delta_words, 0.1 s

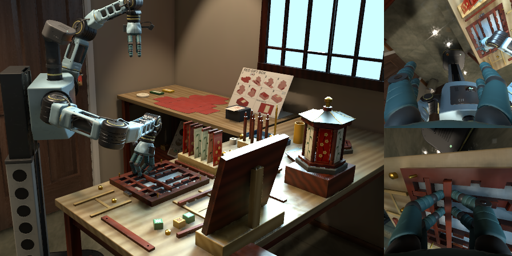R -209 728 1651, -21 94 -25, 70 33 64, 8, tips 19 -13 129, 19 12 129, -19 12 129, -19 -12 130. L -259 262 1948, 0 100 0, 18 0 -98, 112, tips 19 66 131, 19 -66 131, -19 -66 131, -19 66 131. Base. Camera 765, 0 30 95, 100 -2 0

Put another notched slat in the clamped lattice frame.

R left 1 down 2 away 2 tipaway 1 cw 1 tipleft 1 close 8t500512495i500477488m500477488r500523488 L right 0
